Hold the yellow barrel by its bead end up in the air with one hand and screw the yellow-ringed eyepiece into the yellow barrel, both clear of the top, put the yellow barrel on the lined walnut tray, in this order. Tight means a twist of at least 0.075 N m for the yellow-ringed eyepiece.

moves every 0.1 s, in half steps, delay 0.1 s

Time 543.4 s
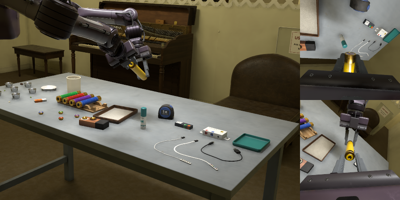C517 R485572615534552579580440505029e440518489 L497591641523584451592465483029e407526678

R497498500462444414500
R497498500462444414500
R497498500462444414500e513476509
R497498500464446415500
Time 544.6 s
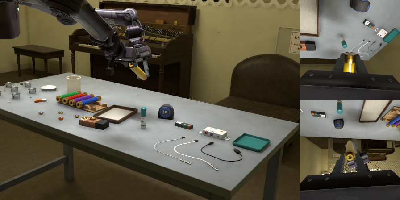C517 R485572615534551579406510533029e445503493 L497591641523584451592465484029e407526678

R497498500497496492500
hold
R496500499500500500500
hold
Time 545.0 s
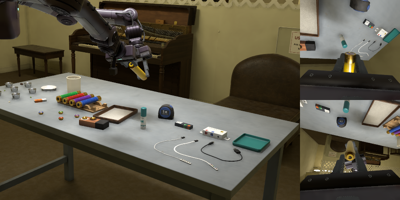C517 R485571615534551579406519528029e446502493 L497591641523584451592465483029e407526678

hold
hold
R497498500500500500471
hold
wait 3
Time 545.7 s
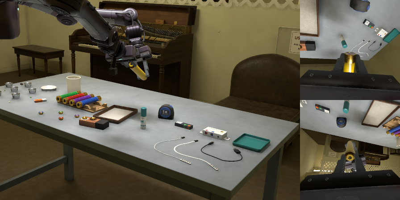C517 R485572615534552579406519528021e446502493 L497591641523584451592465483029e407526678

hold
R497498500503504506500
R497498500516524536500
R497498500530546568500
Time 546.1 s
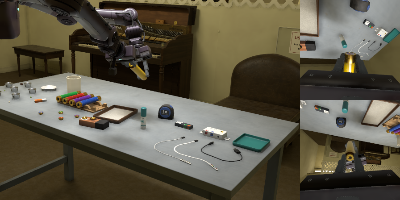C517 R485571615534551579406513532020e446502493 L497591641523584451592465483029e407526678

R499498499536554582500e497520500
R499498499539556585500
R497498500538556586500
R497498500536556585500
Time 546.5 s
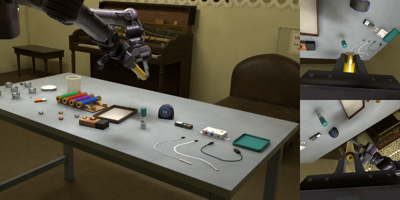C517 R485571615534551579440447560020e444507491 L497591641523584451592465484029e407526678

R497498500536556585500
R499500499538556583500
R499500499538556583500e497518503
R497498500536556585500
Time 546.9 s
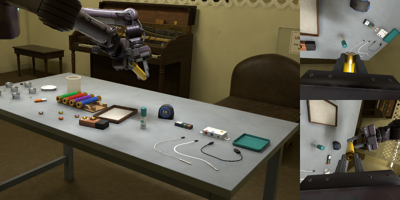C517 R485572615534551579513414550020e442513490 L497591641523584451592465484029e407526678

R497498500536556585500
R497498500538556586500
R497500500538556586500
R497498500536556585500
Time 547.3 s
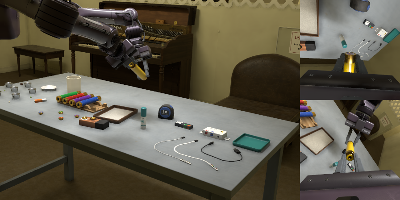C517 R485571615534551579578438507020e440517489 L497591641523584451592465484029e407526678

R497498500538556583500e496518504
R497498500538556583500
R497498500538556586500
R497498500538556586500
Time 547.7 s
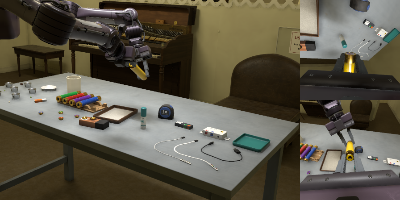C517 R485571615534552579591502459020e438521489 L497591641523584451592465483029e407526678

R499498499538556583500
R497498500538556583500e494518503
R497500500539556585500
R497498500536556585500
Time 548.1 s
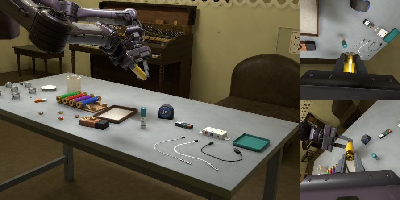C517 R485571615534551579544565438020e436526489 L497591641523584451592465483029e407526678

R497498500536556585500
R497498500536552579500
R499500499523532549500
hold
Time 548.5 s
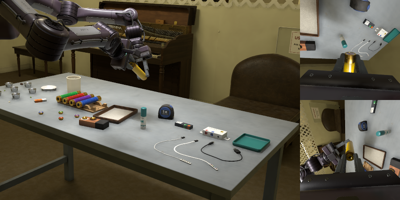C517 R485571615534551579474586455020e433531489 L497591641523584451592465483029e407526678

hold
R497498500
R497498500500500500510
R497498500500500500509
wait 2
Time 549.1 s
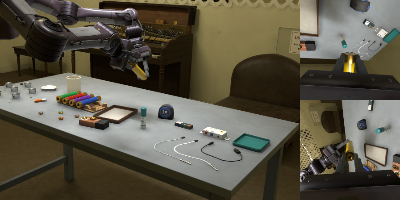C517 R485572615534551579471585457020e433532489 L497591641523584451592465484029e407526678

hold
hold
R496498499497496494500
R496498499484476464500e511484502
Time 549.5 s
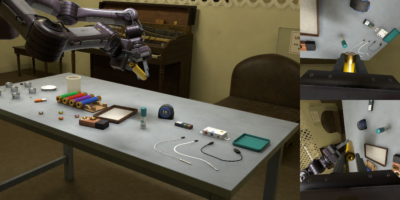C517 R485572615534551579472586456029e433532489 L497591641523584451592465484029e407526678

R497498500469456431500
R499498501462446417500
R497498500464444415500
R497498500464444415500
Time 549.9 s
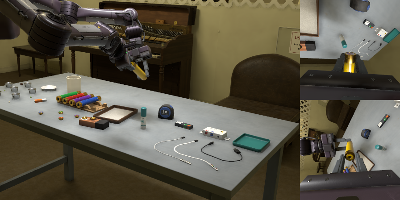C517 R485572615534552579533572439029e435528489 L497591641523584451592465484029e407526678

R497498500462444414500
R497498500462444414500e516474504
R497498500462444414500
R497498500464446415500
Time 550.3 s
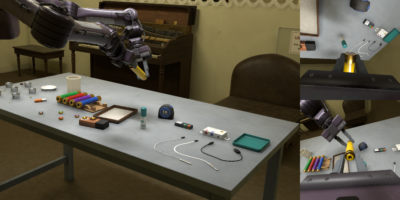C517 R485571615534551579588513454029e438523489 L497591641523584451592465483029e407526678

R496498499462446417500
R497498500461444415500
R497498500462444414500
R497498500464444415500e513476507
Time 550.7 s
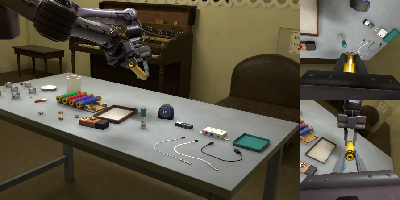C517 R485571615534552579584446499029e439519489 L497591641523584451592465483029e407526678

R497498500464444415500
R497498500462444414500
R497500500462444414500
R497498500464444415500
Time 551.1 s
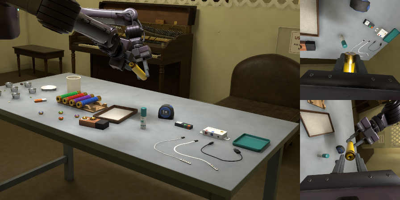C517 R485572615534552579535415541029e441514490 L497591641523584451592465483029e407526678

R497498500464446415500e513476512
R497498500462446414500
R499498499462444414500
R497498500462444414500
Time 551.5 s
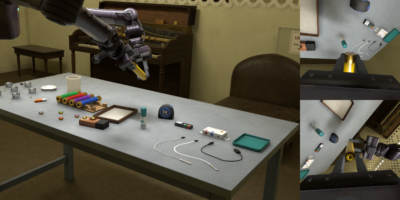C517 R485571615534551579450439561029e443509491 L497591641523584451592465483029e407526678

R497498500462444417500
R497498500462444417500e512474514
R499498499467448421500
R497498500479468451500
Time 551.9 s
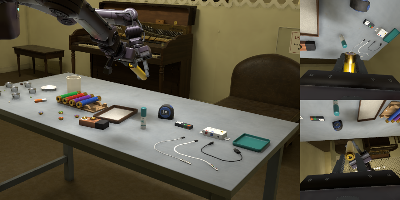C517 R485571615534552579407503537029e445504493 L497591641523584451592465483029e407526678

R497500500
hold
R497498500500500500500
hold
R497498500500500500471
hold
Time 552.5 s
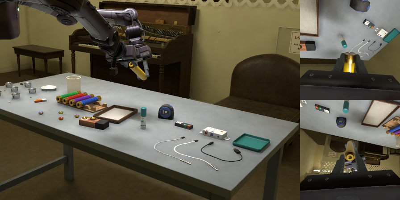C517 R485571615533552579406518528029e446502493 L497591641523584451592465483029e407526678

hold
hold
hold
hold
R497498500503504506500
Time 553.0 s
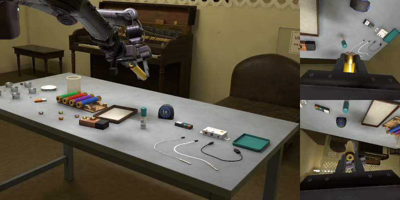C517 R485571615533552579406518528020e446502493 L497591641523584451592465484029e407526678

R497498500516524536500
R497498500530546568500
R499498499536554582500e496520496
R499498499538556583500
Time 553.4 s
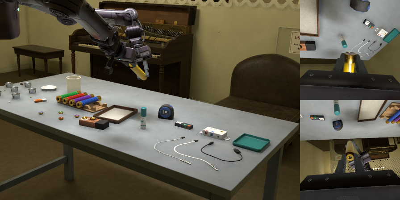C517 R485571615534552579412488545020e445505492 L497591642523584450592465484029e407526678

R497500500536556585500
R497500500536556585500
R497498500536556585500
R497498500536556585500
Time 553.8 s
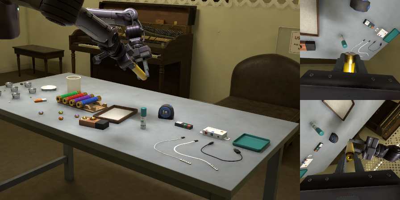C517 R485571615533551579465429561020e443510491 L497591641523584451592465484029e407526678

R497498500536556585500e497518503
R499500499536556585500
R497500500536556585500
R497500500538558586500
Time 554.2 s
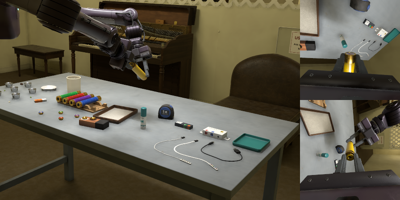C517 R485571615534551579541417537020e441514490 L497591641523584451592465484029e407526678

R497498500538556586500
R497498500536556585500e497516503
R497498500536556585500
R497498500539556585500
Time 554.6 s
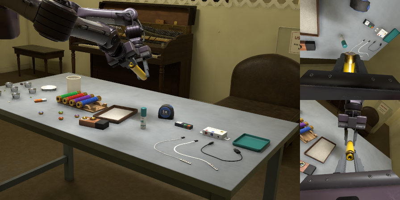C517 R485572615534552579590459488020e439519489 L497591641523584451592465484029e407526678

R497498500539556585500
R497498500536556585500
R497498500536554585500e496518504
R497498500539556585500
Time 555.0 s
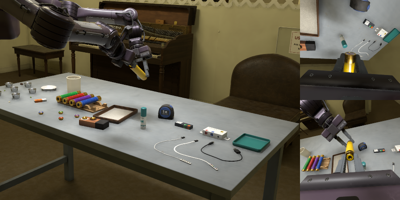C517 R485571615534552578580529447020e437524489 L497591641523584450592465483029e407526678

R497498500539556585500
R497498500538556586500
R499498499538556586500e493520507
R497498500535552581500
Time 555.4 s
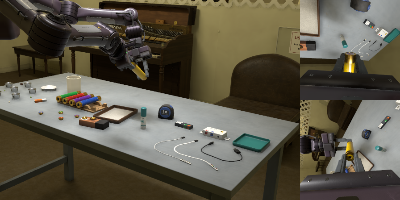C517 R485571615534551579517579441021e435529489 L497591641523584451592465483029e408526678

R497500500521532549500
R497498500506512517500
hold
R497498500
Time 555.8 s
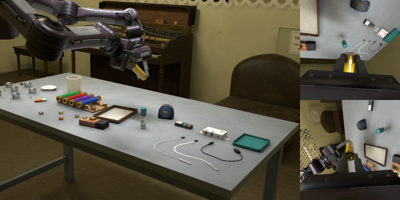C517 R485572615534552579471585456020e433532489 L497591641523584451592465483029e408526678

R497498500500500500510
R497498500500500500509
hold
hold
hold
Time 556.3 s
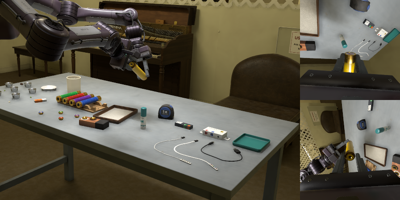C517 R485571615534552579471585456030e434532489 L497591641523584451592465483029e407526678

hold
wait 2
R491490486500500500521
R485480470 L493500502
R477470454 L485510513507502501500
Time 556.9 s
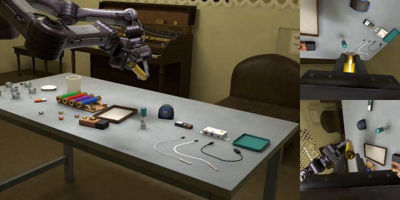C517 R484570613534552579471585456029e433531488 L497591642523584451592465484029e407526678

R474464446 L476526527516504504500
R477468451 L464542543523506505500
R482476467 L456556557530508506500
R491488486 L453562566533508508500
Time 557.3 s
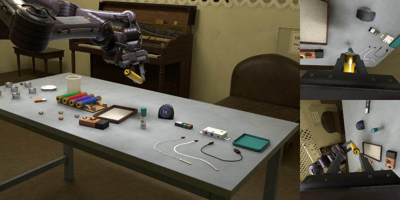C517 R480563602534552579471585456050e427524478 L492599649519591462592470475029e406527680

R496496499 L453562566534508510500
L455560564534508507500
L453558563534508507500
L452558562534508507500e497504503
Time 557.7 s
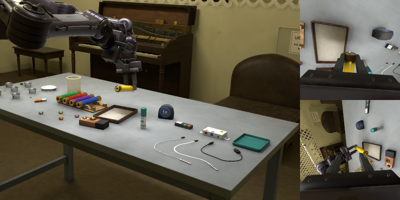C517 R479562601533552579471585456050e426522477 L482613664511598486592484463029e402529683

L455554561531508507500
L464542551527506506500
L473530535519504503500
L485514516509502502500
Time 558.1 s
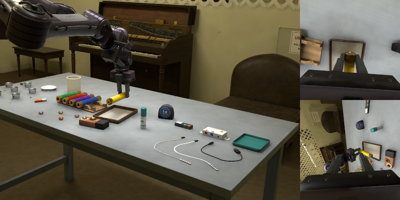C517 R479562601534552579471585456050e426522477 L473624676506599508590498456029e400531684

L493504505
hold
hold
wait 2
L496510499
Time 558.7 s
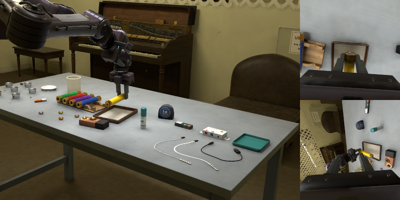C517 R479562601533552579471585456050e426522477 L473626677505599511590500456029e400531684

L496526499
L497542500
L497550500
L497546500
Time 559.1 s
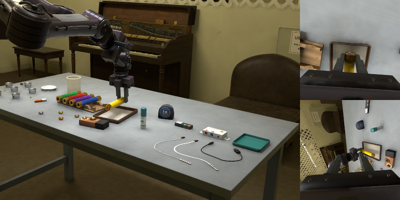C517 R479562601533552579471585456050e426522477 L472632677505599511590500456029e401533681

L497534500
L499520499
L497508500
hold
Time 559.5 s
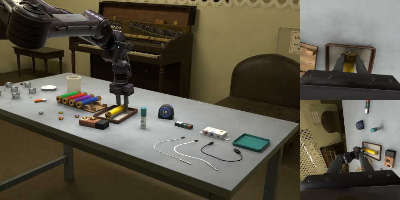C517 R479562601533552579471585456050e426522477 L473640677505599511590500456029e402537676

L494498500
hold
hold
L497498500500500500521
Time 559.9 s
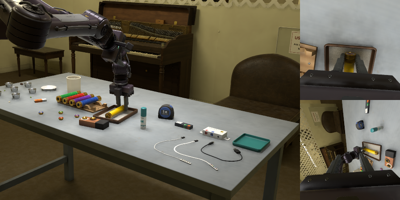C517 R479562601533552579471585456050e426522477 L473641677505599511590500456029e402537676

hold
hold
hold
hold
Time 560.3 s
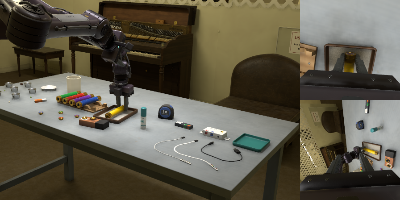C517 R479562601533552579471585456050e426522477 L473641677505599511590500456031e402537676

hold
L496494499
L496478499
L496458499
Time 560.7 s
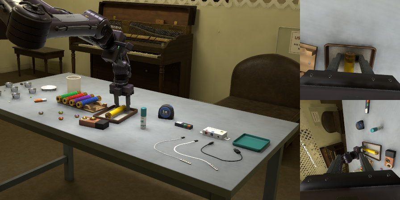C517 R479562601533552579471585456050e426522477 L472640677505599511590500456050e402537676

L496436496
L496418496e494468533
L494410497
L493412496
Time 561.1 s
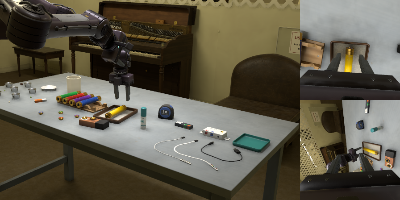C517 R479562601533552579471585456050e426522477 L472625676506599511590499456050e400532684

L496430496
L497450497
L497472497
hold
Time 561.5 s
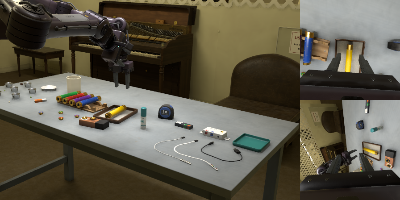C517 R479562601533552579471585456050e426522477 L472611676506599511590500456050e398527688

hold
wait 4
L499500499
hold
hold
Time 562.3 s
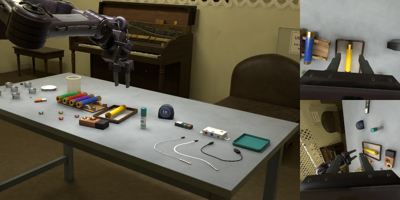C517 R479562601533552579471585456050e426522477 L472611676505599511590500456050e399527688

hold
hold
hold
hold
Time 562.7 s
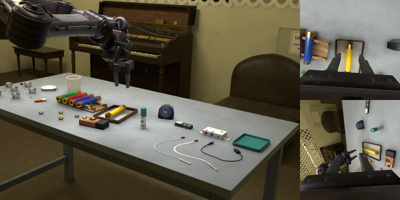C517 R479562601533552579471585456050e426522477 L472611675505599511590500456050e399527688

hold
hold
hold
hold
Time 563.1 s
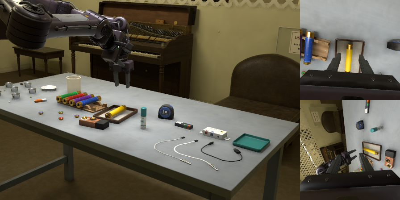C517 R479562601533552579471585456050e426522477 L472611675505599511590500456050e399527688

done
